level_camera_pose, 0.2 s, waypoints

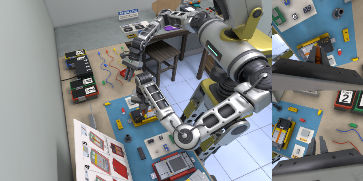R -73 705 799, -32 87 -38, -77 0 64, 14. L 15 723 573, 0 100 0, -96 0 29, 14. Base. Camera 1615, -2 71 70, 100 3 0
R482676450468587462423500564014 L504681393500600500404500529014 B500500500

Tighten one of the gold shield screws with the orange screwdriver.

L504681393500600500404500529000
